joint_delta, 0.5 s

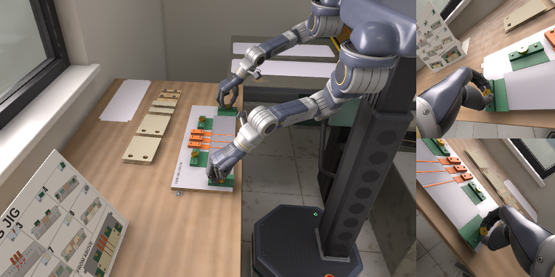R joints 83 63 -115 113 40 -45 26, 419 -229 865, 0 1 -100, 94 35 1, 15, tips 11 32 123, 24 62 125, 5 62 125, -10 43 56, -22 42 51. L joints -83 42 111 117 -26 -61 -22, 419 228 865, 0 1 -100, -94 -35 0, 12, tips 22 -34 123, 24 -61 125, 4 -62 125, -10 -43 56, -22 -42 51. Torso joints 619. Base. Camera 397 978 1578, 7 -80 -60, -100 -9 1

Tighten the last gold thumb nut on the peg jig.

R511458506517427441572485t514531486i497484494m500486494r500500500l500500500 L504496502504511492492488t497493497i499504499m500505498r499500500l500500500 B500500500
